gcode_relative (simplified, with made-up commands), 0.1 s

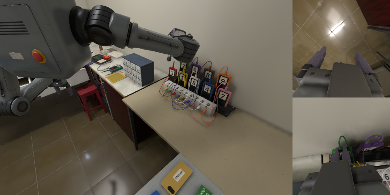R 587 -583 250, 53 -46 -71, -66 -76 0, 11. L 247 304 85, 0 0 -100, 0 -100 0, 94. Base. Camera -455 -503 672, 76 18 -62, 19 -98 -5

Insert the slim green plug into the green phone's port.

T1 G91 G1 X-0.9 Y0.1 Z-3.3 A0.2 B0.3 C0.0 S0.0
